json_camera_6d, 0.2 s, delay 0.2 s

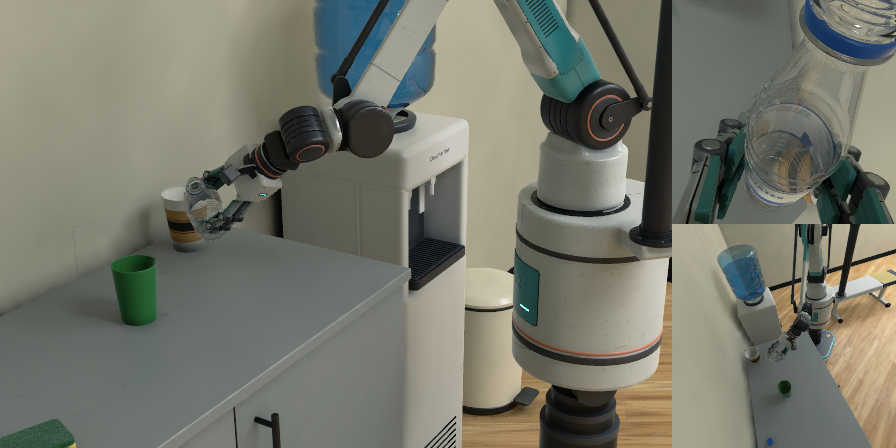R -228 -26 1763, -70 48 53, -35 -88 32, 57. Camera 745, -3 -93 -36
{"arm": {"position": [-0.228, -0.026, 1.763], "rotation": [-0.621, -0.035, -0.783, -0.355, -0.878, 0.321], "gripper": 0.057}}

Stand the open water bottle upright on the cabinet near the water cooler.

{"arm": {"position": [-0.197, -0.040, 1.781], "rotation": [-0.569, -0.237, -0.787, -0.418, -0.742, 0.525], "gripper": 0.051}}
